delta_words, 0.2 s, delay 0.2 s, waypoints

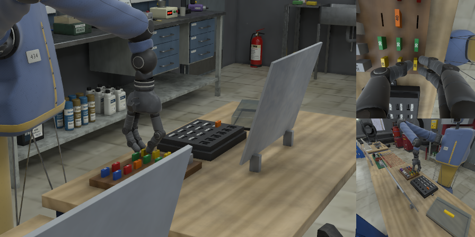R -98 574 1707, 0 100 0, -86 0 50, 12, tips 0 -18 176, 15 16 178, -15 17 178. Base. Camera 624, 0 27 96, 100 -1 0

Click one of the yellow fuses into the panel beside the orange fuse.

R right 1 down 2 tipaway 0 close 1t500501499i500500500m500500500 B500500500
